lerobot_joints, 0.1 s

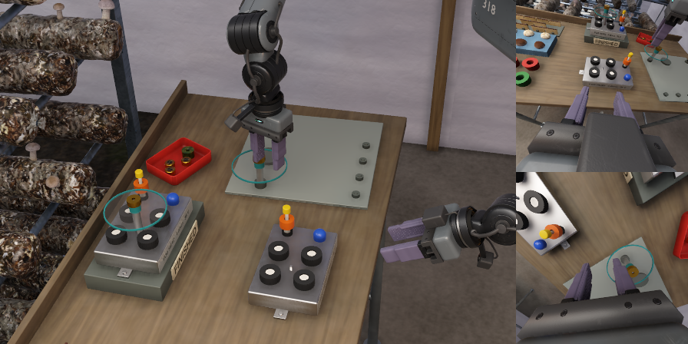R joints 74 60 -108 106 -61 -16 -81, 384 -334 144, 0 0 -100, 56 -83 0, 40. L joints 22 41 -108 120 52 -30 21, 276 10 162, 66 -56 -50, -64 -77 0, 48. Torso joints 637. Base. Camera 798 893 1111, -24 -75 -61, -94 33 -5
{"right_j1.pos": 74.3, "right_j2.pos": 60.2, "right_j3.pos": -108.2, "right_j4.pos": 106.5, "right_j5.pos": -61.1, "right_j6.pos": -16.2, "right_j7.pos": -80.6, "right_grip.pos": 43, "left_j1.pos": 22.0, "left_j2.pos": 41.3, "left_j3.pos": -108.0, "left_j4.pos": 120.0, "left_j5.pos": 51.8, "left_j6.pos": -30.2, "left_j7.pos": 20.6, "left_grip.pos": 51, "t1.pos": 636.8, "forward.pos": 0.0, "left.pos": 0.0, "turn_left.pos": 0.0}

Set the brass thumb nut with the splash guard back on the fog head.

{"right_j1.pos": 74.6, "right_j2.pos": 65.5, "right_j3.pos": -110.3, "right_j4.pos": 103.3, "right_j5.pos": -57.6, "right_j6.pos": -13.8, "right_j7.pos": -92.0, "right_grip.pos": 43, "left_j1.pos": 22.0, "left_j2.pos": 41.2, "left_j3.pos": -108.0, "left_j4.pos": 119.6, "left_j5.pos": 51.8, "left_j6.pos": -30.0, "left_j7.pos": 20.8, "left_grip.pos": 51, "t1.pos": 638.1, "forward.pos": -0.1, "left.pos": 0.1, "turn_left.pos": 0.0}
